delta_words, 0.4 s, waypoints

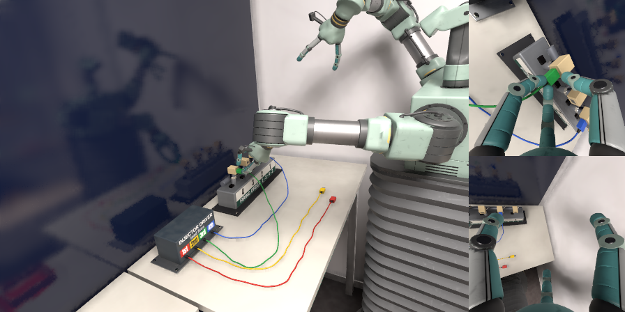R 315 66 1156, -27 68 68, 92 -3 40, 142, tips 0 -82 147, 71 41 147, -71 41 147. L -7 464 1047, -56 76 34, -64 -65 40, 21, tips 0 35 147, 13 -2 149, -7 -1 147. Base. Camera 630, -4 36 93, 99 11 0

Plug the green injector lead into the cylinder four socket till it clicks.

R left 1 L left 2 near 1 tipaway 0 open 12t500501500i500483499m493494500 B500500500
